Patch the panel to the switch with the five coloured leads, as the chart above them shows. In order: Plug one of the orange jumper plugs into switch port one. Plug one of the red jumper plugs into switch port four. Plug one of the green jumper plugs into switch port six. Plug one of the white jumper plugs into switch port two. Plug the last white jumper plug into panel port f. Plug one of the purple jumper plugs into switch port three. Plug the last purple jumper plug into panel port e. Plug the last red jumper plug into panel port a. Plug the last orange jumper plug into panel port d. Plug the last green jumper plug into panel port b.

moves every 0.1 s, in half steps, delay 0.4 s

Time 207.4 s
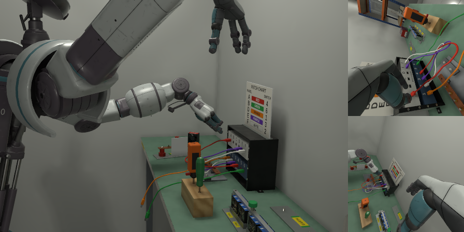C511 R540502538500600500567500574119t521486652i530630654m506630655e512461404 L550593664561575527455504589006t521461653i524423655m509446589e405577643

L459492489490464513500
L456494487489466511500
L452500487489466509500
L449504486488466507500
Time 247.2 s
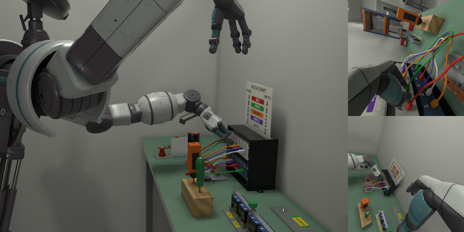C511 R540502538500600500567500574119t521486652i530630654m506630655e512461404 L562604656570571508478511597001t523456653i524424655m509445579e421576636

L491506504512506493500t500504501
L490506502512506493500t500505501
hold
Lt499505501
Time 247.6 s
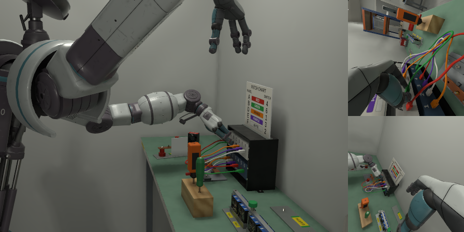C511 R541502538500600500567500574119t521486652i530630654m506630655e512461404 L562604656570571508478510597002t523457652i524423655m509445579e420576636

L499500503
hold
hold
Lt498501501i500504500m500501514
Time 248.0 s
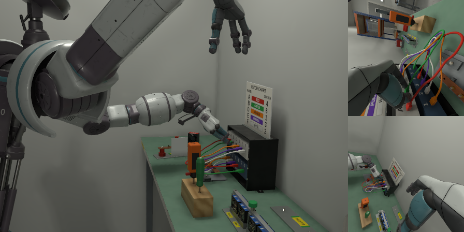C511 R540502538500600500567500574119t521486652i530630654m506630655e512461404 L561605656573567511482504598003t523458652i524424655m509445579e417578637

Lt498498501i500506500
Li501506500
Lt499496499i501507498
Lt502480492i504522490m500500497
Lt504466484i507536482
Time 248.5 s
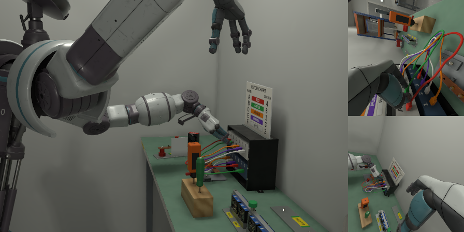C511 R541502538500600500567500574119t521486652i530630654m506630655e512461404 L561605656573567511482504598002t523458653i524424655m509445582e417578637

Lt505463482i508538480m500501496
Lt504470487i506531486m500500496
Lt503477491i505525490m500500496
Lt502484494i503518493m500500496
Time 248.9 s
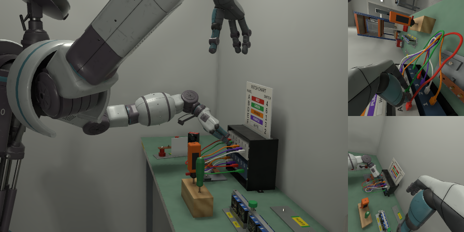C511 R540502538500600500567500574119t521486652i530630654m506630655e511461404 L561605657573567511482504598000t522457653i524428655m509446592e417578637

L503502501t502482494i501520492m500500496
L510504504t501477491i497524489m500500496
L520500507t504473489i503528487m500500496
L526498511t505470487i504532485m500500496
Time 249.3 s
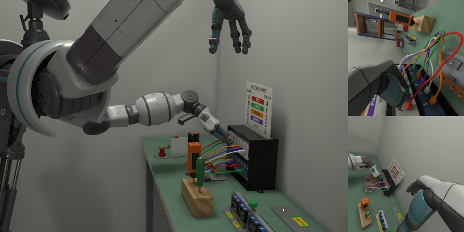C511 R541502538500600500567500574119t521486652i530630654m506630655e511461404 L561605657573567511482504598000t523455652i527428655m509446587e417578637

L530500511502500499500t503467485i504536482m500499497
L528500515t503464483i508540479
L523504514m500498499
hold
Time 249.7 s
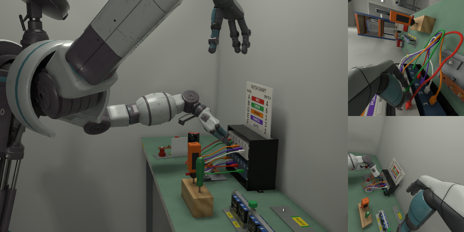C511 R540502538500600500567500574119t521486652i530630654m506630655e512461404 L561605657573567511482504598000t523455652i527428655m509446582e419578636

L515504511
L505504507
L497504503
L496504500
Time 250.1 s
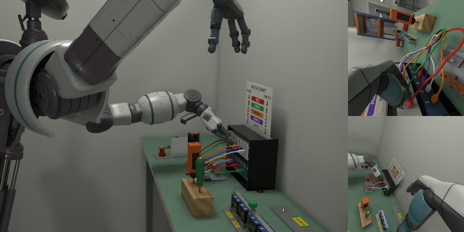C511 R540502537500600500567500574119t521486652i530630654m506630655e511461404 L563604657573568511482504598000t525453651i525426655m509445579e422576635

L495502498
hold
hold
L500502500
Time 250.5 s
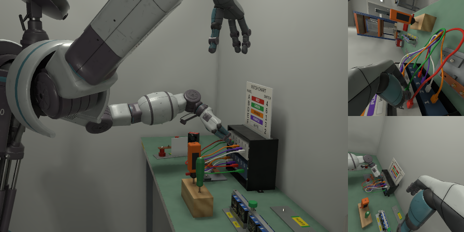C511 R540502537500600500568500574119t521486652i530630654m506630655e511461404 L563604657573567511482504598000t523453652i525426655m509444578e420577636

hold
L500500500
hold
Lt505465483
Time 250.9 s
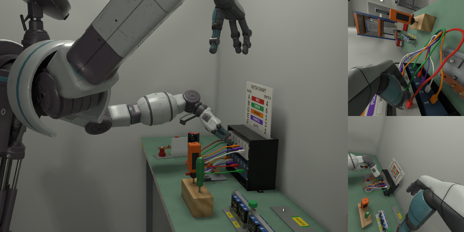C511 R541502538500600500568500574119t521486652i530630654m506630655e512461404 L563605657573567511482504598000t522454652i524427655m509444578e419577636

hold
Lt504471488i506533485
Lt501489496i502513496
Lt500501500i500499500
hold
L501502502t500501500
Lt500501500i500500499
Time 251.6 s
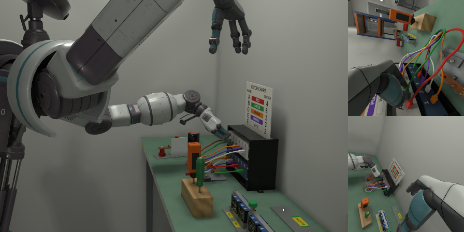C511 R541502538500600500567500574119t521486652i530630654m506630655e512461404 L563605657573567511482504598000t523454652i524427655m509444578e420577636

Lt500503500i500499500
Lt500505500i500498500
L501500502i500498500
L497492503t500506500i500499499
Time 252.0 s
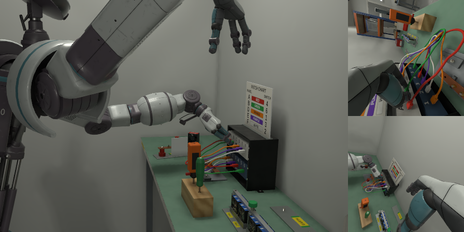C511 R540502538500600500567500574119t521486652i530630654m506630655e511461404 L563605657573567511481503598000t522454652i524424655m509444578e419577636

L491482504
L480466504498502501500t500505501i500501500
L470454501499504503500t500504501
L453446502500506506500t500501501m500500501e467478531
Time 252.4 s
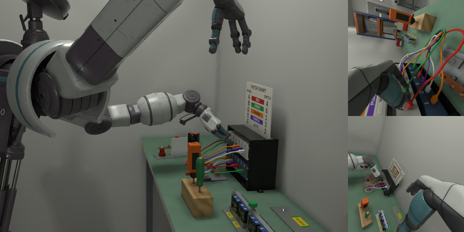C511 R540502537500600500567500574119t521486652i530630654m506630655e512461404 L563605656573567512481503598002t522455651i524422655m509444578e419578636

L441444502500506511500m500501506e458472536
L425448506500508515500t499499501m500502509
L417450508499512518500t499500501m500501506
L411452510499512520500m500503506
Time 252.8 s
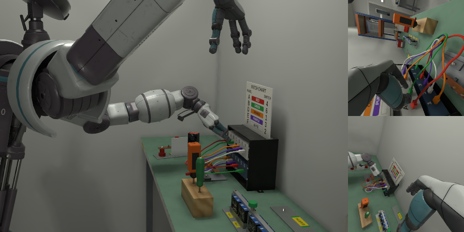C511 R541502538500600500567500574119t521486652i530630654m506630655e512461404 L559599657573568511482503598007t522461652i524422655m509444578e416577638

L409452511499512520500m500501505
L408456511499512520500
L409456511499514520500
L416456510499512520500m499499502e465464525
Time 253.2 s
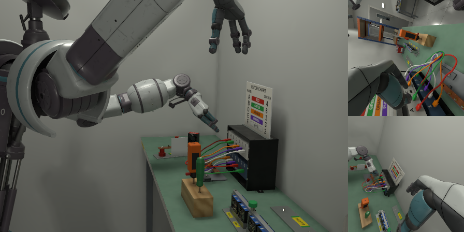C511 R540502538500600500567500574119t521486652i530630654m506630655e512461404 L545588657567574508487501599006t522461653i524423655m509446586e407571645

L426460508499510518500e468464523
L440472507499508513500
L458480504500506511500
L479490502499504507500m500500501
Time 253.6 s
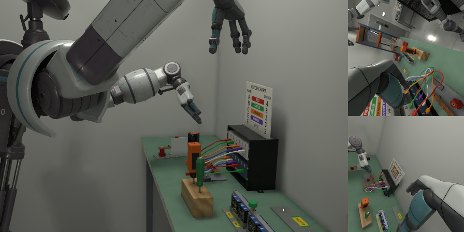C511 R540502538500600500567500574119t521486652i530630654m506630655e512461404 L526580659557582503495500600006t521461653i524423655m509447591e398566651

hold
hold
hold
hold
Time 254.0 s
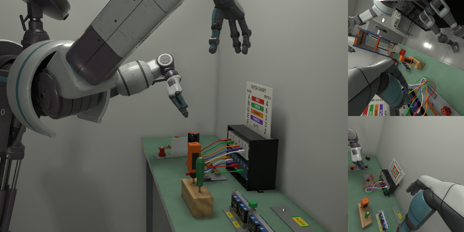C511 R540502538500600500567500574119t521486652i530630654m506630655e512461404 L513573660550587500500500600006t521461653i524423655m508446592e392561655

hold
hold
hold
hold
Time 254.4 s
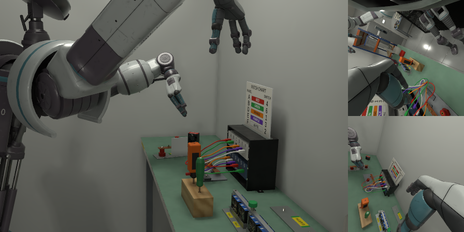C511 R541502538500600500567500574119t521486652i530630654m506630655e512461404 L512573660548588499501500600006t521461653i524423655m508446593e392560655

hold
hold
hold
hold
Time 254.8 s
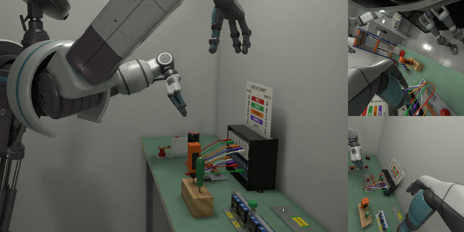C511 R540502538500600500567500574119t521486652i530630654m506630655e512461404 L512573660548588499501500600006t521461653i524423655m508446593e392560655

hold
hold
hold
hold
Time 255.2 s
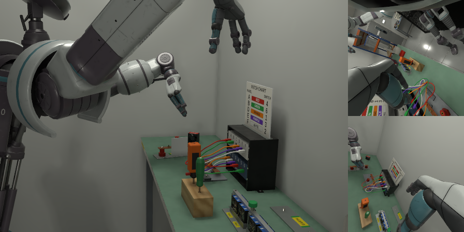C511 R540502538500600500567500574119t521486652i530630654m506630655e512461404 L512573660548588499501500600006t521461653i524423655m508446593e392560655

done
